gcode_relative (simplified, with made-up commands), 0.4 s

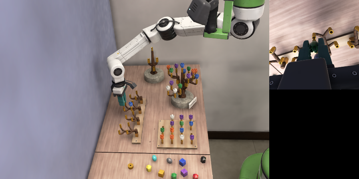R 895 202 118, -3 -1 -100, 12 -99 1, 20. Base. Camera 246 1300 1149, 37 -71 -60, -92 -39 -10

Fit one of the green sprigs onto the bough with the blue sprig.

G91 G1 X0.3 Y0.2 Z-11.6 A-0.4 B-0.2 C0.0 S0.0
